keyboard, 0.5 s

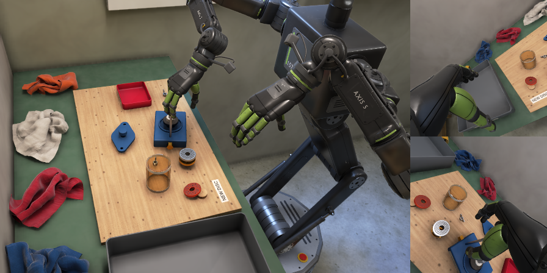R -3 732 925, -2 100 -2, -79 -2 -62, 63, tips 15 8 124, 24 86 126, 7 86 126, -10 40 66, -21 39 60. L 170 555 642, 0 100 0, 94 0 34, 96, tips 15 12 123, 21 -106 124, 4 -106 125, -13 -107 122, -28 -104 102. Base. Camera 926, 6 67 74, 100 -9 0

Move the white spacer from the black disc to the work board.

R> a27 r5 w65
